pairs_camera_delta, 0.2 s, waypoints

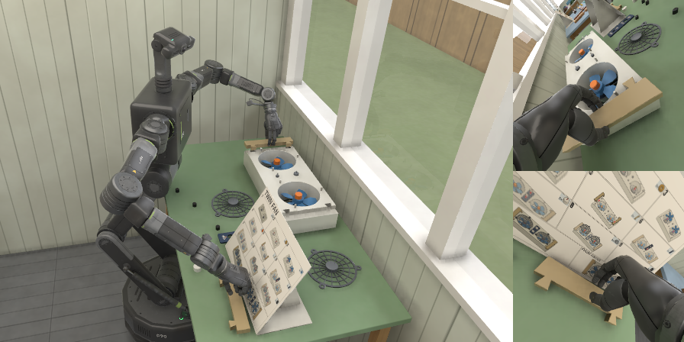R -69 397 1490, -7 84 54, 97 -7 23, 16, tips 15 31 124, 24 63 125, 6 62 126, -10 40 66, -21 40 60. L 61 -150 2226, -7 84 54, -29 -54 79, 36, tips 15 -20 124, 23 -72 125, 6 -72 125, -10 -43 56, -22 -41 51. Base. Camera 2006, 6 -84 -54

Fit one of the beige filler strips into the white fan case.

R: position x=+1 y=+15 z=+10 rotation rx=+0.0 ry=-0.3 rz=-0.4 grip=-1 thumb thumb_x=+0 thumb_y=+0 thumb_z=+0 index index_x=+0 index_y=+0 index_z=+0 middle middle_x=+0 middle_y=+0 middle_z=+0 ring ring_x=+0 ring_y=+1 ring_z=+0 little little_x=-1 little_y=+0 little_z=-1 | L: position x=+0 y=+0 z=+0 rotation rx=-0.1 ry=+0.6 rz=+0.1 grip=-14 thumb thumb_x=+3 thumb_y=-30 thumb_z=-9 index index_x=-1 index_y=+15 index_z=-4 middle middle_x=+0 middle_y=+15 middle_z=-5 ring ring_x=+0 ring_y=+1 ring_z=+1 little little_x=+0 little_y=+0 little_z=+0 | base forward=+0 left=+0 turn_left=+0.0
